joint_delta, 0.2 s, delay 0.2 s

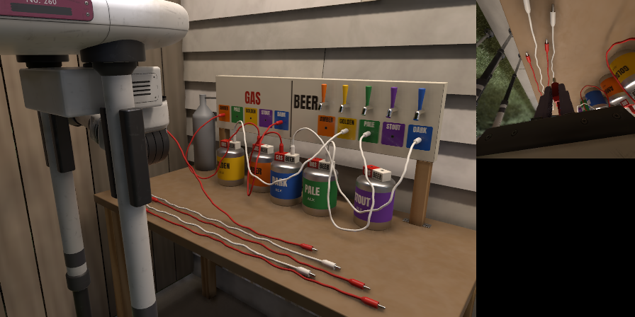R joints -96 101 93 67 51 101 -78, 555 453 233, 8 -49 -87, 97 23 -4, 14. Torso joints 648. Base. Camera -215 -724 539, 71 65 -27, 67 -74 -1

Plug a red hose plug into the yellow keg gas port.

R623534482375430491321487 B500500500
